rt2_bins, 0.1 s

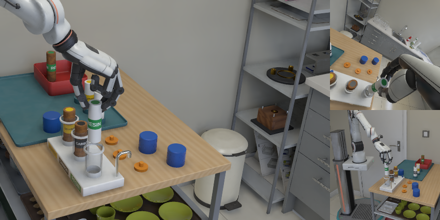R 452 -342 265, 1 0 -100, 87 -49 1, 29, tips 22 42 177, 34 93 178, 9 92 178, -14 60 80, -31 59 73. Base. Camera -385 -1318 915, 67 58 -46, 68 -73 8

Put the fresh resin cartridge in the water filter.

0 128 128 128 128 128 128 229 128 128 128 128 128 128 128 128 128 128 128 128 128 128 128 128 128 128
